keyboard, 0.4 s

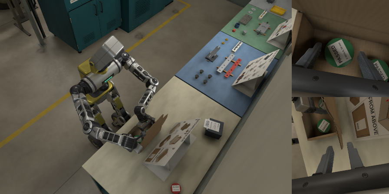R 18 1213 482, 24 93 29, 77 0 -64, 30. L 109 1403 671, 39 86 -33, -64 -1 -77, 80. Base. Camera 1444, 5 82 57, 100 -6 0

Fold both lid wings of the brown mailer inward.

L> d8 r68 w18 e4
